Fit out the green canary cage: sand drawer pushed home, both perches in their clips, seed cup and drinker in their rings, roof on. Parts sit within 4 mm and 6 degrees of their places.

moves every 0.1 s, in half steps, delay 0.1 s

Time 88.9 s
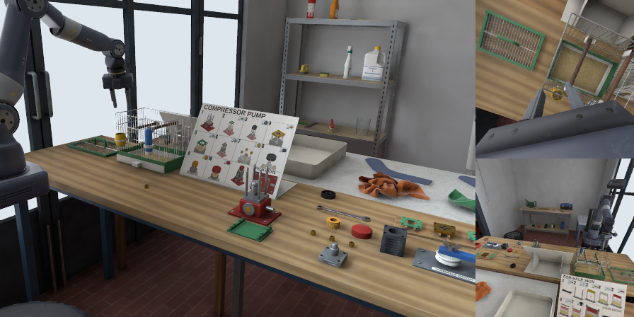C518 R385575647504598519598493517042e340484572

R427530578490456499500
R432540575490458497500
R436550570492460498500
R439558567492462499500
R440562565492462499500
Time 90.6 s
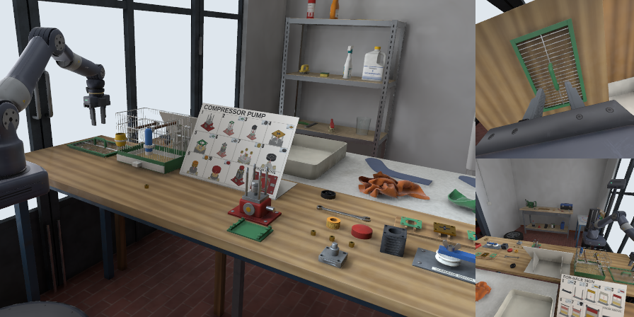C518 R346605690500600500552500585042e332514614

hold
hold
R502496494
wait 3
R501520496500498500500
R502546494
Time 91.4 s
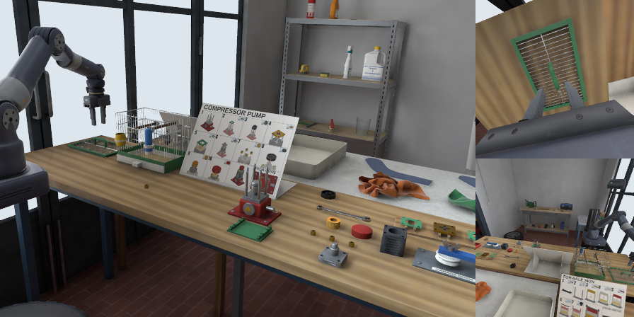C518 R346605690500600500552500585042e332514613

R501566492
R501570492
R502562494
R501544496
R499522496
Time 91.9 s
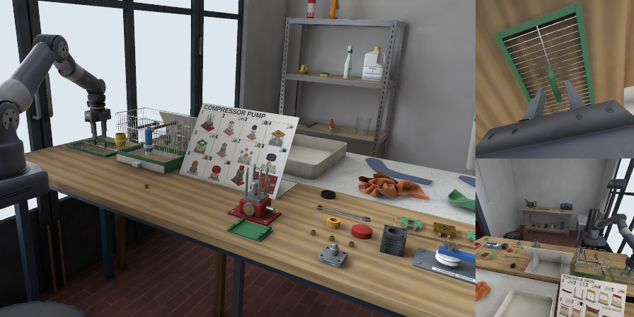C518 R346623689500600500552500586042e333520618

hold
R501498498
hold
R501498498500498500460
R501498498500498500460
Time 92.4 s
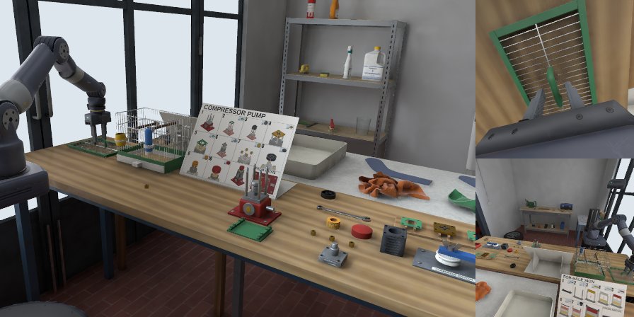C518 R346624689500600500552500586042e333522618

R501498498500500500462
hold
hold
hold
hold
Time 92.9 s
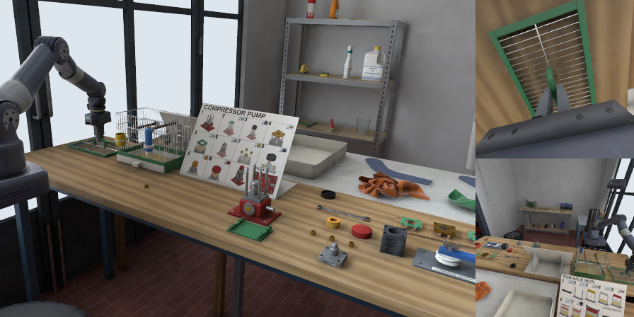C518 R346624689500600500551500586011e333522619

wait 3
R501474496
R501448496
R508422494
R514406490
R521396486
R526394485
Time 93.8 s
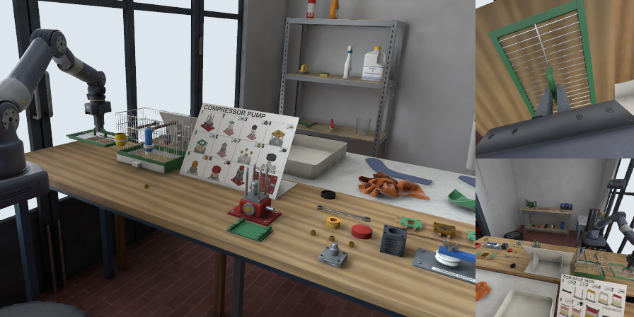C518 R348610688500600500551500586011e333514614

R526396483
R527396481
R532398479
R539402477
R550416468
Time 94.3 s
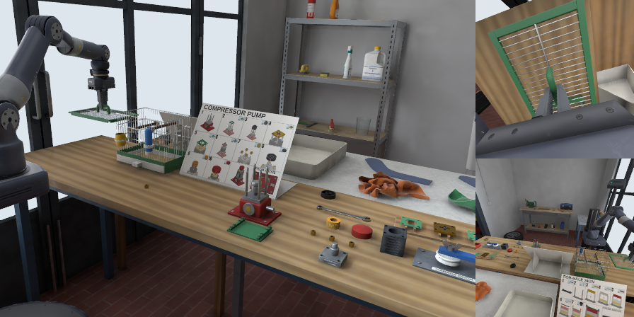C518 R355582684500600500551500586011e335504604

R566430458500502500500
R581454450
R587478446
R592492443
R592496441500500500500
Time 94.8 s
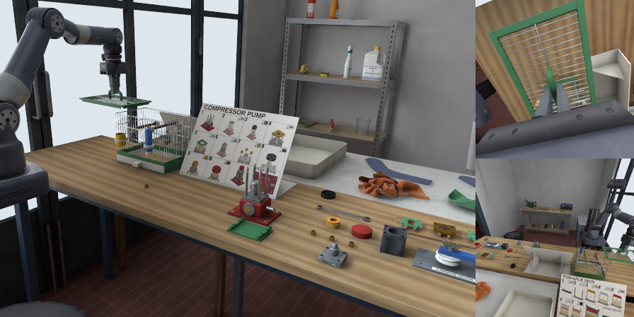C518 R373567673500600500552500586011e342498595

R592498443
R592498441
R592498441
R589500444
R587502446
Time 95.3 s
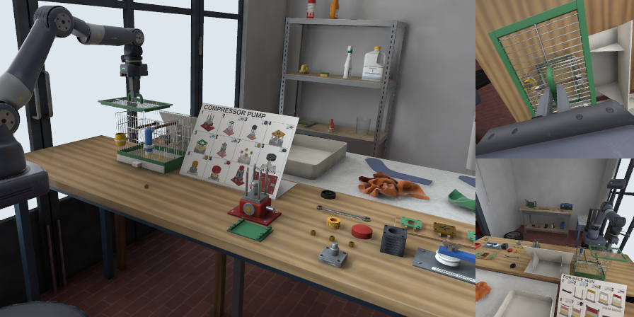C518 R399567658500600500551500586011e352497589

R579506450
R561506459
R540504473
R519500487
hold
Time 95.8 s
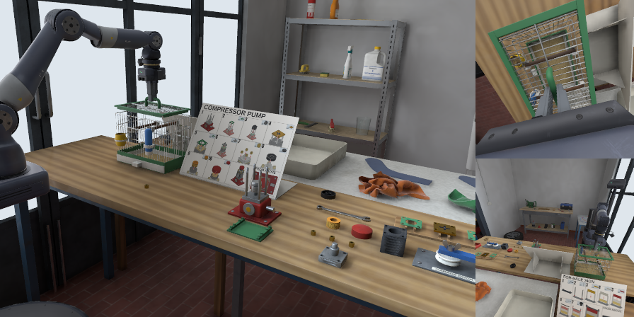C518 R417568647500600500551500586011e360500585

R499498497
hold
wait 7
R496498499
hold
hold
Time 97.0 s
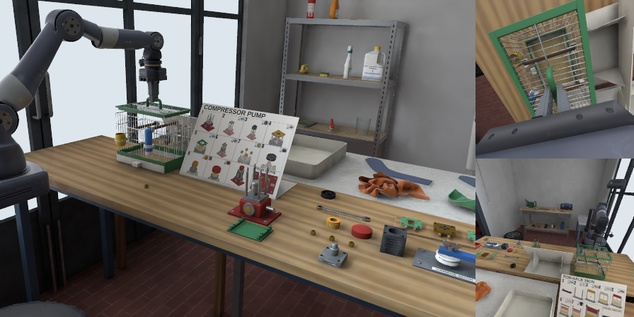C518 R418569646500600500551500586011e361500585

hold
R499500497
R497504497
R496506499
R496508499499500497500
R496510499
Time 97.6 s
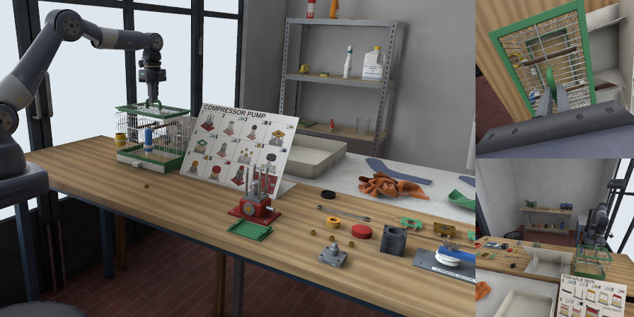C518 R418570646500600500552500586011e361500585

R494508498
R497508497500498500500
R499508497
R499510497
R496510499
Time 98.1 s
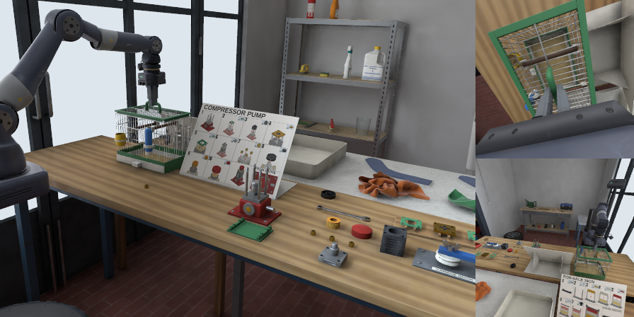C518 R417573646501600500551500586011e360500586

R496512499
R496514501
R496510501500500500500
R498498499
hold
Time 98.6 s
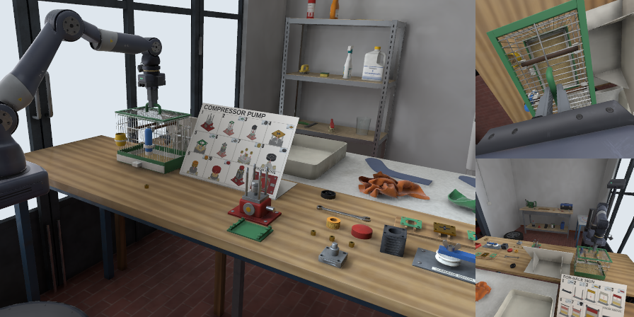C518 R417574646502600499551500586011e360500586

hold
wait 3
R496498501500500500515
hold
hold
hold
